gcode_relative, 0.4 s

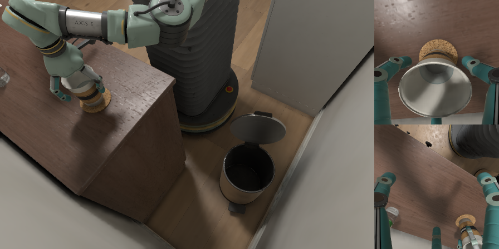R 449 -218 1028, 0 0 -100, 0 100 0, 142, tips 0 -82 147, 71 41 147, -71 41 147. L 592 30 940, -3 -3 -100, -33 94 -2, 94, tips 0 56 147, 47 -28 147, -47 -28 147. Camera 750 545 1480, -35 -31 -88, -56 82 -6

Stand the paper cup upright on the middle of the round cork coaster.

T2 G91 G1 X-0.4 Y0.1 Z15.4 A0.0 B0.0 C0.0 S123.1
T2 M100 (thumb) 0.0 14.3 0.0
T2 M100 (index) 12.1 -7.1 0.1
T2 M100 (middle) -12.0 -7.2 0.1
